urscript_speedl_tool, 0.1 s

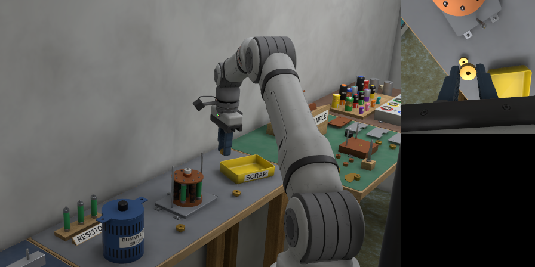R 94 651 1523, 0 100 0, -42 0 91, 24. Camera 1603, 1 37 93, 100 -4 0

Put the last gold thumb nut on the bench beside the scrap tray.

speedl(in_tool([-0.208, 0.062, 0.149, -0.03, 0.00, 1.97]), a=5)
rq_move(223)
